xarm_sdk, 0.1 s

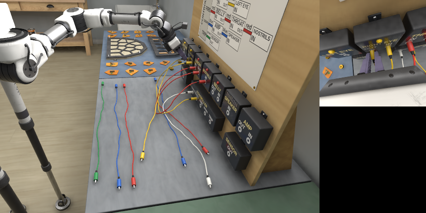R 891 222 181, 63 1 -77, 0 -100 0, 11. Base. Camera 574 -712 574, 18 79 -58, 98 -19 5
arm.set_servo_cartesian([891.2, 221.5, 181.2, -179.6, -39.3, 0.0])
arm.set_gripper_position(88)
base.move(0.0, 0.0, 0.0)

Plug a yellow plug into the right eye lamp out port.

arm.set_servo_cartesian([902.4, 222.0, 181.1, -179.6, -40.2, 0.0])
arm.set_gripper_position(3)
